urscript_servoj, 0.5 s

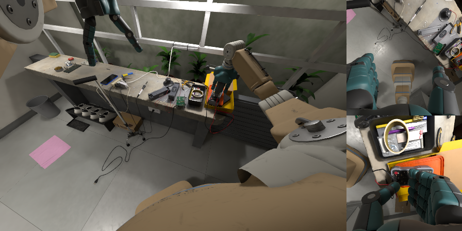R joints 29 54 78 48 -104 50, 534 -572 136, 6 -7 -100, 60 -80 9, 22, tips 0 -26 180, 43 22 183, 14 22 183, -14 22 183, -43 22 183. L joints 115 1 1 24 -106 114, 660 -33 435, 1 0 -100, 0 -100 0, 156, tips 0 97 180, 43 -93 183, 14 -93 183, -14 -93 183, -43 -93 183. Torso joints 462. Camera 101 -38 635, 57 -26 -78, -42 -91 0
servoj([0.5004, 0.9496, 1.3556, 0.8381, -1.8218, 0.8754]) # right
rq_move(219) # right
set_thumb([0.000, -0.026, 0.180]) # right
set_index([0.043, 0.022, 0.183]) # right
set_middle([0.014, 0.022, 0.183]) # right
set_ring([-0.014, 0.022, 0.183]) # right
set_little([-0.043, 0.022, 0.183]) # right
servoj([2.0013, 0.0234, 0.0199, 0.4139, -1.8499, 1.9864]) # left
rq_move(0) # left
set_thumb([0.000, 0.097, 0.180]) # left
set_index([0.043, -0.093, 0.183]) # left
set_middle([0.014, -0.093, 0.183]) # left
set_ring([-0.014, -0.093, 0.183]) # left
set_little([-0.043, -0.093, 0.183]) # left
set_torso([0.462])

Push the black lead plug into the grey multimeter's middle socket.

servoj([0.4990, 0.9415, 1.3528, 0.8324, -1.8198, 0.8752]) # right
rq_move(218) # right
servoj([1.9994, 0.0234, 0.0237, 0.4137, -1.8518, 1.9873]) # left
